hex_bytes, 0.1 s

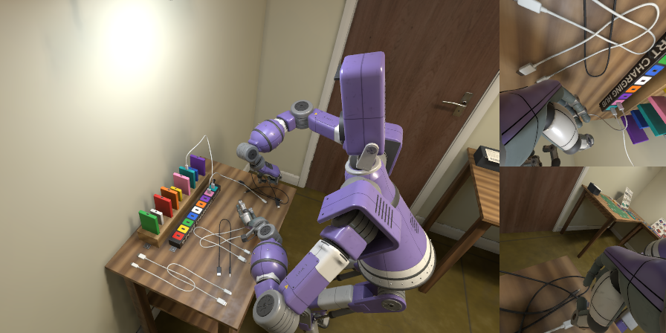R 163 956 973, 4 100 0, 99 -4 12, 11, tips 17 29 106, 17 65 108, 6 43 74, -10 40 66. L 40 932 817, -47 -23 85, -4 -96 -28, 19, tips 15 -30 124, 24 -64 125, 6 -64 125, -10 -41 66. Base. Camera 1049, 5 66 75, 100 -8 0

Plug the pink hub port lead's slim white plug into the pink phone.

7B97F88157FF80B68EE308008008008008008008008008008008008008268177E57AB789849CE7800800800800800800800800800800800800800800800
